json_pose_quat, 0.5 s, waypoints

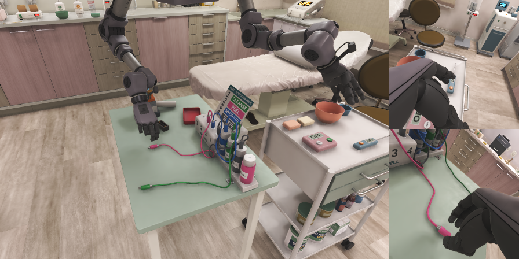R 213 -337 58, 1 0 -100, 99 -15 1, 26, tips 15 27 124, 22 67 126, 5 67 125, -11 40 66, -27 37 59. L 695 178 262, 70 -7 -71, 15 -96 25, 96, tips 15 12 123, 26 -105 124, 5 -106 125, -16 -106 122, -40 -102 103. Base. Camera 947 -662 623, -67 49 -57, 59 81 0
{"right": {"position": [0.213, -0.337, 0.058], "rotation": [0.000, 0.757, 0.653, 0.004], "gripper": 0.026, "thumb": [0.015, 0.027, 0.124], "index": [0.022, 0.067, 0.126], "middle": [0.005, 0.067, 0.125], "ring": [-0.011, 0.040, 0.066], "little": [-0.027, 0.037, 0.059]}, "left": {"position": [0.695, 0.178, 0.262], "rotation": [0.086, 0.917, 0.119, 0.372], "gripper": 0.096, "thumb": [0.015, 0.012, 0.123], "index": [0.026, -0.105, 0.124], "middle": [0.005, -0.106, 0.125], "ring": [-0.016, -0.106, 0.122], "little": [-0.040, -0.102, 0.103]}, "base": [0.000, 0.000, 0.000]}

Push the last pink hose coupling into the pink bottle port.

{"right": {"position": [0.216, -0.338, 0.048], "rotation": [0.007, 0.764, 0.645, -0.006], "thumb": [0.015, 0.026, 0.124], "ring": [-0.012, 0.040, 0.066], "little": [-0.027, 0.038, 0.059]}, "left": {"position": [0.695, 0.177, 0.262]}}
